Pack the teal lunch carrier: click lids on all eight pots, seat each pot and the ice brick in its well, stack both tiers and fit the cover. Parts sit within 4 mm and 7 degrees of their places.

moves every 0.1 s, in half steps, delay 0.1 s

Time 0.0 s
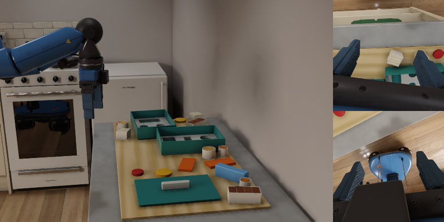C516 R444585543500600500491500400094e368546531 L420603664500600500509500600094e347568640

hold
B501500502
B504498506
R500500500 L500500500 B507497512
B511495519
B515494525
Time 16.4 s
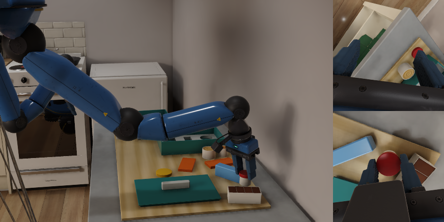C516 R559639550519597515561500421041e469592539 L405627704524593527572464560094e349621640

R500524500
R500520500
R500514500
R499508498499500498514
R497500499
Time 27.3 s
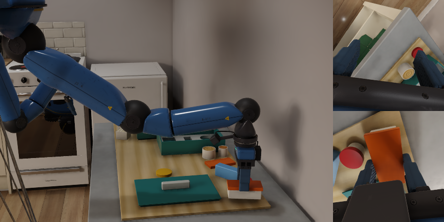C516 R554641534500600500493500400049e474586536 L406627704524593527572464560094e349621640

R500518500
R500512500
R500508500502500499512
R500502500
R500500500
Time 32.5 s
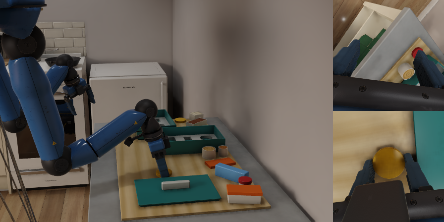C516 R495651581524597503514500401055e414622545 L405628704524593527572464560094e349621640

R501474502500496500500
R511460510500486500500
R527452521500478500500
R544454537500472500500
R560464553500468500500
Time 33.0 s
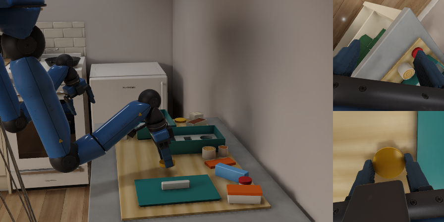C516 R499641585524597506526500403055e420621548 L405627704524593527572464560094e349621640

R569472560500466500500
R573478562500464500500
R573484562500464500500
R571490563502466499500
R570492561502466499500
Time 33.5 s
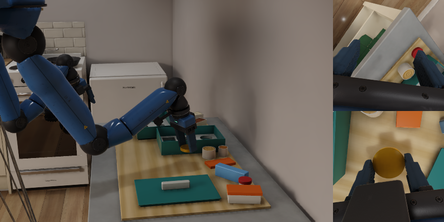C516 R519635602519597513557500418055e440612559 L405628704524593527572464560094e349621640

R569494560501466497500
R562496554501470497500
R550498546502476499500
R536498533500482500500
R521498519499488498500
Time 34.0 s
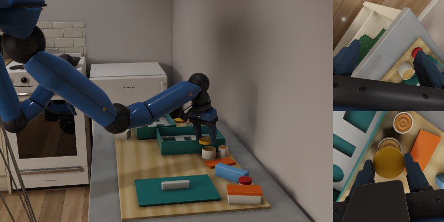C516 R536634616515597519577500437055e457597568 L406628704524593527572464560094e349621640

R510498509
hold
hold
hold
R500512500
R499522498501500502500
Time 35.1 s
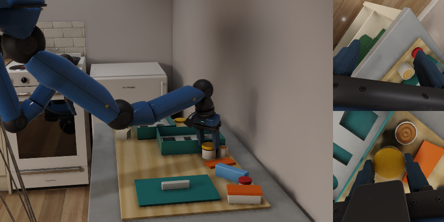C516 R538641618514597519580500439055e459594569 L405628704524593527572464560094e349621640

R499514498
R500518500
R500520500
R499528498500500500500
R499534498
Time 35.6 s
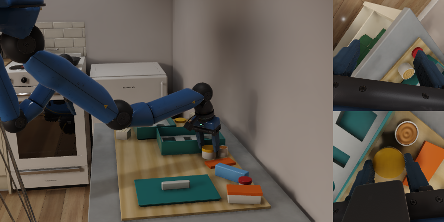C516 R538643618515597520580500439055e459594569 L405627704524593527572464560094e349621640

R497534499
R499528498
R499514498
R499502498
R497490499
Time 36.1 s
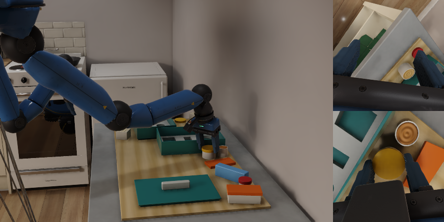C516 R538644618516597521579500439055e459595569 L405627704524593527572464560094e349621640

R497480499
R500470500
R500470500
R498482501
R500494500
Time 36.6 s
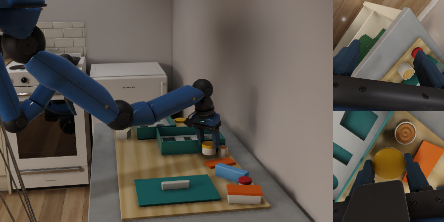C516 R538639618515597520580500439054e459594569 L405627704524593527572464560094e349621640

hold
hold
hold
R497510499498500501500
R497520499496500502500
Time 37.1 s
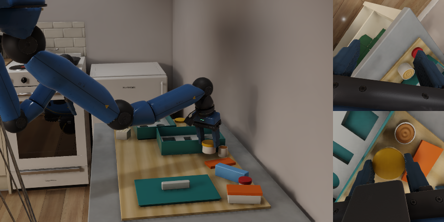C516 R538639618515597520580500439054e459594569 L406628704524593527572464560094e349621640

R500524500
R500522500
R500514500
R500508500500500500510
R499504498500500500508
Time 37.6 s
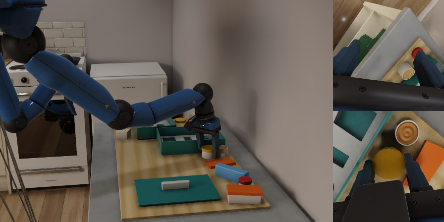C516 R538644618514597518580500439054e459594569 L406628704524593527572464560094e349621640

R497502499
hold
R500498500
hold
hold
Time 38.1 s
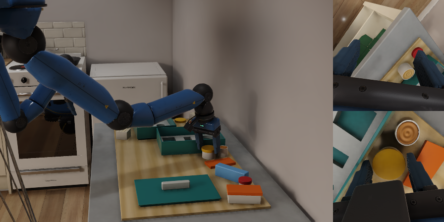C516 R538644618514597518580500439062e459595569 L406628704524593527572464560094e349621640

hold
hold
R500488500
R500472500
R500456500500506500500
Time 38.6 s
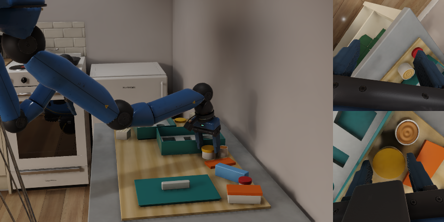C516 R538643618514597518580500439062e459594569 L405628704524593527572464560094e349621640

R502446495500514500493
R507452482500520500500
R513468464500526500500
R517488449500530500500
R521506439502534499500
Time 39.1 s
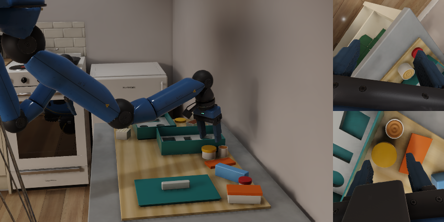C516 R539632614517597516570500428055e460594569 L405628704524593527572464560094e349621640

R521522439502534499500
R518536446500534500500
R513542464500530500500
R507544482500526500500
R501534493499518498500
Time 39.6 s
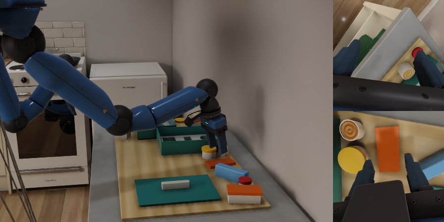C516 R544638599521597511544501410055e459597563 L405627704524593527572464560094e349621640

R499520498499510498500
R500508500500506500500
R500502500500502500500
hold
hold
R499502509
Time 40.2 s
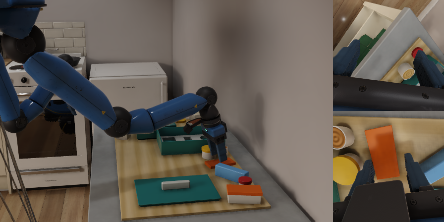C516 R545644598523597508534500406055e458598562 L405628704524593527572464560094e349621640

R501506517
R501516513
R500526504
R498526501
R500516500500498500460
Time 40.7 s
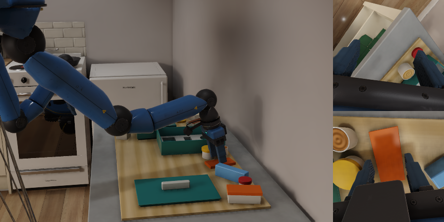C516 R545648601523597508534500406055e459598564 L405628704524593527572464560094e349621640

R500510500500498500460
R500506500502500499460
hold
hold
R499500498500500500490
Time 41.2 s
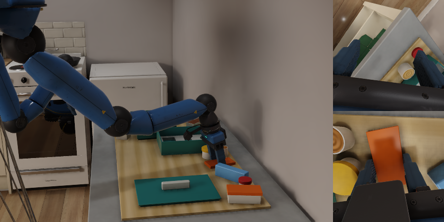C516 R545651601523597509535500406049e458598563 L405628704524593527572464560094e349621640

R499500498500500500490
R500500500500500500490
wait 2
R500486500
R499470498500498500500
R501448493500490500500
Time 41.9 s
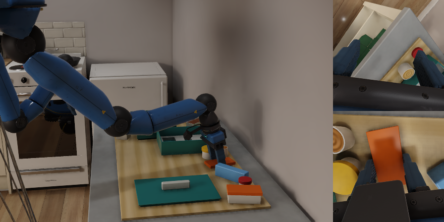C516 R545650601523597509535500406049e458598563 L405628704524593527572464560094e349621640

R504430483500480500500
R510426463500474500500
R517434443498472501500
R520450424498472501500
R523466412500472500500
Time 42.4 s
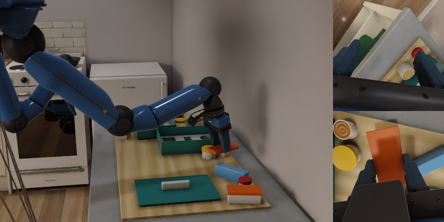C516 R547632593521597513552500415049e462596559 L405628704524593527572464560094e349621640

R523480416500474500500
R517490429500478500500
R511496450500484500500
R508498468500490500500
R504498485
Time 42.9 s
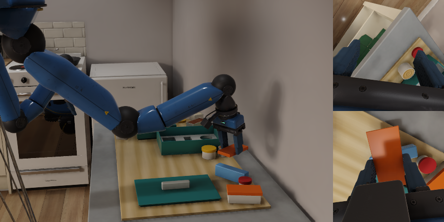C516 R552627572518597518570500429049e466594549 L405627704524593527572464560094e349621640

hold
hold
hold
B501502500
B504507500
B507514500
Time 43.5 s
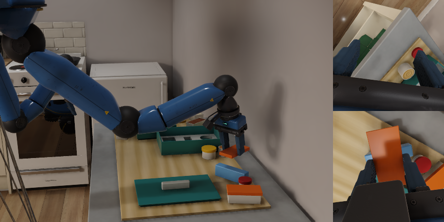C516 R553627571517597518571500430049e467594549 L405627704524593527572464560094e349621641

B511521501
B516529501
B520535501
B522541501
B524546501
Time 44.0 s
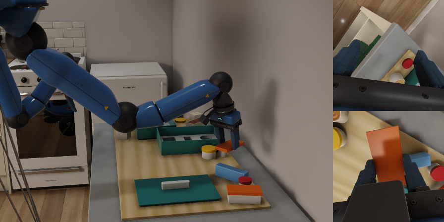C516 R550627586517597518571500430049e465594564 L403627719524593527572464560094e347621655

B527550501
B529554501
B531557501
B532559501
B533560502
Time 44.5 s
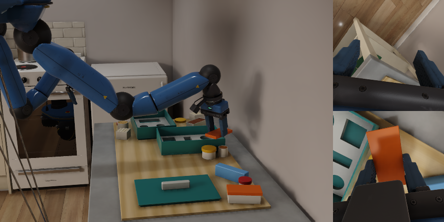C516 R545627619517597518572500430049e459594596 L397627752523593527572464560094e341621688

B532560502
B532559501
B531557501
B530555501
B528552501
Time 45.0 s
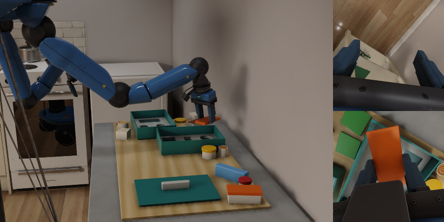C516 R539627658517597518572500431049e453594634 L390628790523593527571464560094e335621725

B525547501
B522542501
B520536501
B516530501
B512523501
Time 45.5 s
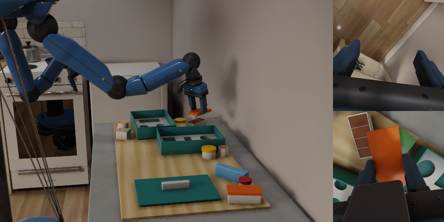C516 R534627687517597518572500431049e448594663 L384628818523593527571465561094e330621753

B509516500
B505508500
hold
hold
hold
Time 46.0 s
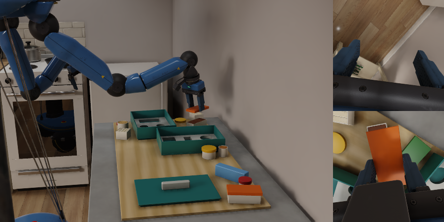C516 R532627696517597518572500431049e447594672 L383628827523593527571465561094e328621762

hold
hold
R505502511
R512508517
R513522516
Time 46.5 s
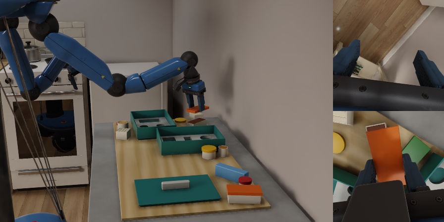C516 R533627696517597518572500431049e447593672 L383628827523593528571464561094e328621762

R510536513500502500500
R506536508
R502524506
R499512503
hold
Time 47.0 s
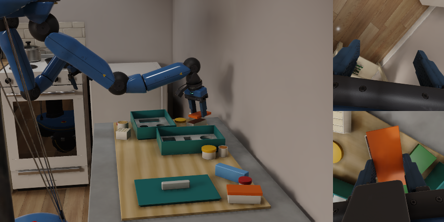C516 R535635699517597518572500430049e448592674 L383628826523593528571464561094e328621762

hold
hold
hold
hold
R490502507
R481506512
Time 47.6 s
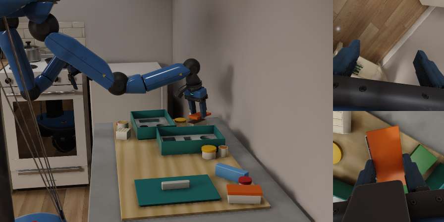C516 R535636700517597518572500430049e448592674 L383628826523593528571464561094e328621762

R483516512
R491522508
R495524504
R500518500
R500514500
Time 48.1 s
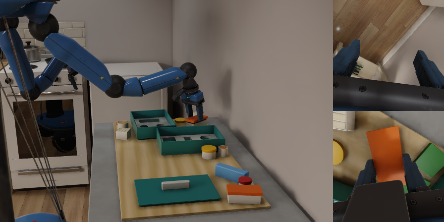C516 R532641702517597518572500430049e445596675 L383628827523593528571464561094e328621762

R500516500
R500518500
R500518500
R499526498
R499532498
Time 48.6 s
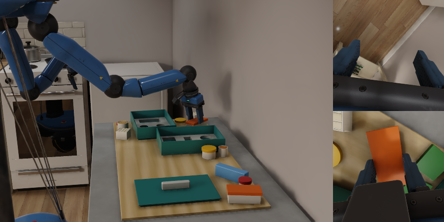C516 R532643702518597518572500430049e444596674 L382627826523593528571464561094e328621762

R499534498
R499530498
R499518498
R499506498
R499494498
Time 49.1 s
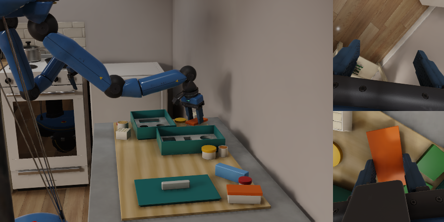C516 R532644702517597518572500431049e445596674 L383628826523593528571464561094e328621762

R499484498
R498472501
R498468501
R500480500
R500492500
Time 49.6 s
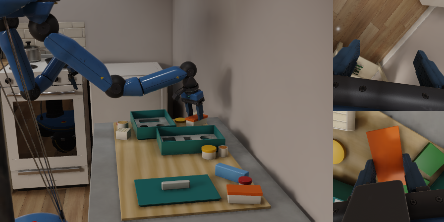C516 R532639702517597518572500430049e445596675 L383627826523593528571464561094e328621762

hold
hold
hold
R500508500
R500518500
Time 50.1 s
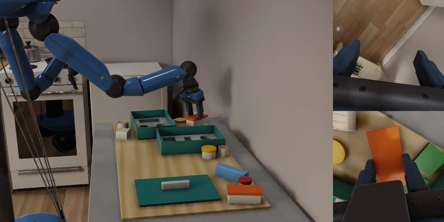C516 R532639702517597518572500430049e445595675 L383627826523593528571464561094e328621762

R500520500501500497500
R500518500
R499512498
R497508499500500500514
R498502501
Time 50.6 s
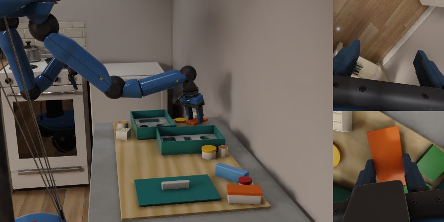C516 R532644702518597518572500430049e444596674 L383627826523593528571464561094e328621762

R498500501
R500498500
hold
hold
hold
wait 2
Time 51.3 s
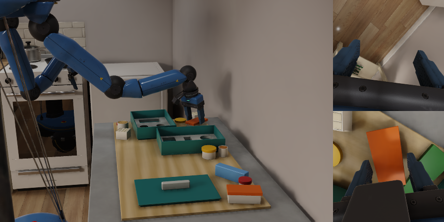C516 R532643702518597518572500430063e444596674 L383628826523593528571464561094e328621762

R500488500
R500472500
R500450500500504500500
R499436498500510500500
R504440494500520500500
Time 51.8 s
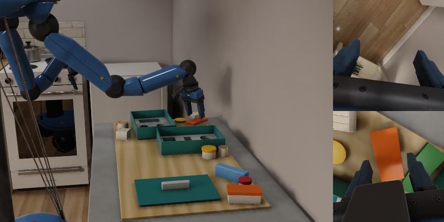C516 R532635702518597518570500429063e445596675 L383628826523593528571464561094e328621762

R510452487501530502471
R518470475501534502500
R527486462498536501500
R529496457498536501500
R529502457500536500500
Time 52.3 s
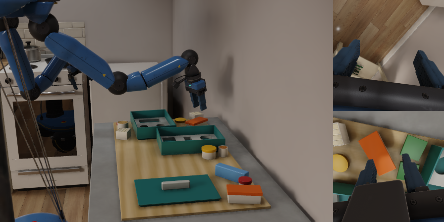C516 R537626695522597511546500411040e448592674 L383628827523593528571464561094e328621762

R531510461500536500500
R529518461500536500500
R523528466500536500500
R518536475499534498500
R509542485499528498500
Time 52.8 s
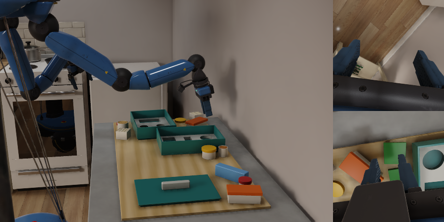C516 R544632685524597503512500401034e452588671 L383628826523593528571464561094e328621762

R504544494500522500500
R500538500500512500500
R500526500
R499514498
hold
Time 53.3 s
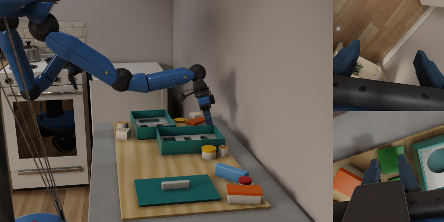C516 R545641684524597500499500400034e452588671 L383628827523593528571464561094e328621762

hold
hold
R503508497
R508520494
R508526494
R503526497
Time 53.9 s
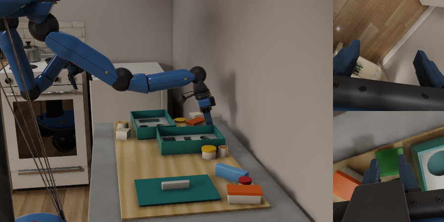C516 R546644683524597500499500400034e453587671 L383628827523593528571464561094e328621762

R500522500
R499516503
R499508509
R499504513
R498496510
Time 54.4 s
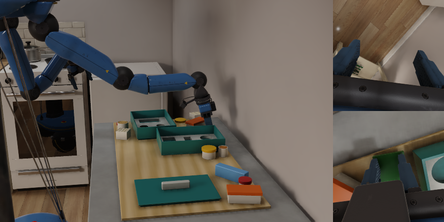C516 R546649683525597500499500400034e453586671 L383627826523593528571464561094e328621762

R500486504500500500532
R501476502
R500472500
R499482498
hold
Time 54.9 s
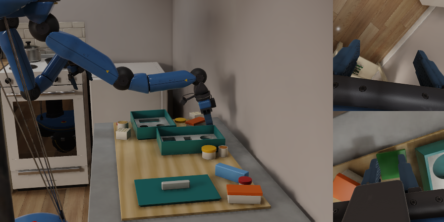C516 R546645685525597500499500400034e453587672 L383628827523593528571464561094e328621762

hold
R500500500
hold
hold
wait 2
R497492499500500500495
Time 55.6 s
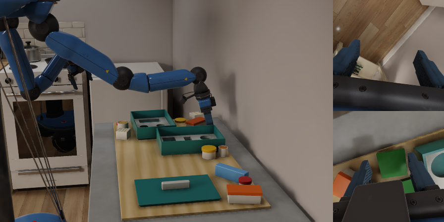C516 R546644684525597500499500400066e453587672 L383628826523593528571464561094e328621762

R493486499
R487496495
R482514495501498502500
R488530497
R497536497500500500500
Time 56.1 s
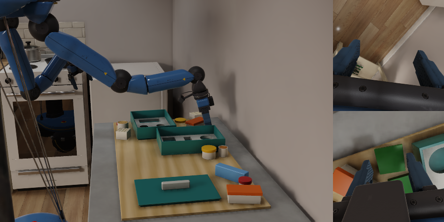C516 R544644684524597500500500400061e451590671 L383628827523593528571464561094e328621762

R499530498
R500518500500500500460
R498508501500500500460
R498508501500500500490
R498508501500500500490
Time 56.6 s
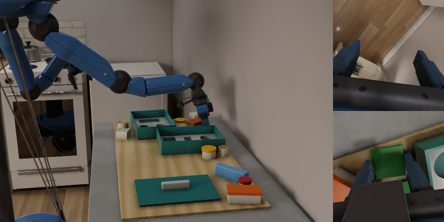C516 R543650683524597500500500400055e450590671 L383627827523593528571464561094e328621762

R498508501500500500490
hold
hold
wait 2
R498500501500500500510
R498492501500500500506
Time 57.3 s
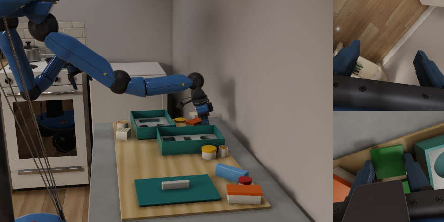C516 R543650683524597500500500400055e450590671 L383628826523593528571464561094e328621762

R500484500
R500478500
R499474498
R500472500
R500482500
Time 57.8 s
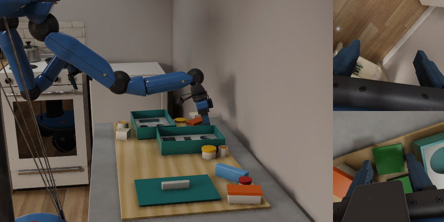C516 R543645683525597500500500400061e450591671 L383627827523593528571464561094e328621762

hold
hold
hold
R500488500
R500476500
R498476501
